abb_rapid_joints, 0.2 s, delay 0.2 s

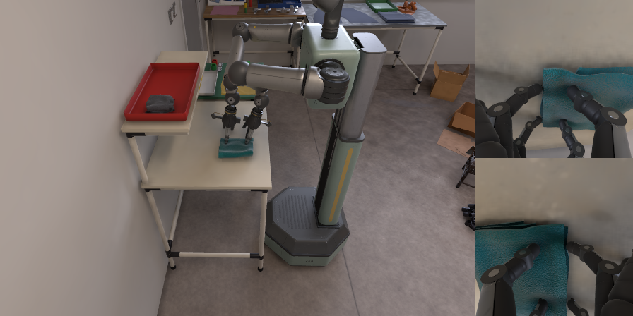R joints 92 19 -122 103 -48 -13 -98, 490 -39 22, 16 15 -98, 0 -99 -16, 36, tips 0 -28 145, 23 103 129, 0 25 147, -23 99 133. L joints 92 -14 -125 106 -70 -20 119, 382 -37 21, 31 11 -95, 0 99 11, 33, tips 0 27 145, 23 -102 129, 0 -24 146, -23 -100 132. Torso joints 768. Base. Camera 367 1243 1039, 4 -74 -67, -100 -3 -2
T_ROB_R: MoveAbsJ [91.6,18.9,-122.4,103.4,-48.3,-13.4,-98.5], vmax, fine, tool0;
T_ROB_R: g_MoveTo 35.7;
T_ROB_R: Set_thumb [0.0,-28.5,145.4];
T_ROB_R: Set_index [23.0,102.5,129.1];
T_ROB_R: Set_middle [0.0,24.9,146.8];
T_ROB_R: Set_ring [-23.0,98.7,132.6];
T_ROB_L: MoveAbsJ [92.4,-13.8,-124.6,106.4,-69.8,-20.0,119.4], vmax, fine, tool0;
T_ROB_L: g_MoveTo 33.2;
T_ROB_L: Set_thumb [0.0,27.0,144.8];
T_ROB_L: Set_index [23.0,-102.1,129.4];
T_ROB_L: Set_middle [0.0,-23.9,146.3];
T_ROB_L: Set_ring [-23.0,-99.6,131.9];
Set_torso [767.9];
Set_base [0.0,0.0,0.0];

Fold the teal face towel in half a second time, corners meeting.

T_ROB_R: MoveAbsJ [92.1,16.9,-123.0,102.4,-48.9,-12.7,-97.2], vmax, fine, tool0;
T_ROB_R: g_MoveTo 19.3;
T_ROB_R: Set_thumb [0.0,-19.9,145.4];
T_ROB_R: Set_index [23.0,102.9,128.7];
T_ROB_R: Set_middle [0.0,16.2,146.9];
T_ROB_R: Set_ring [-23.0,102.8,128.6];
T_ROB_L: MoveAbsJ [92.5,-12.4,-125.2,107.8,-68.4,-21.4,119.1], vmax, fine, tool0;
T_ROB_L: g_MoveTo 27.9;
T_ROB_L: Set_thumb [0.0,28.0,144.8];
T_ROB_L: Set_index [23.0,-102.0,129.3];
T_ROB_L: Set_middle [0.0,-18.7,146.3];
T_ROB_L: Set_ring [-23.0,-102.9,128.9];
Set_torso [766.7];
Set_base [-0.1,0.1,0.0];
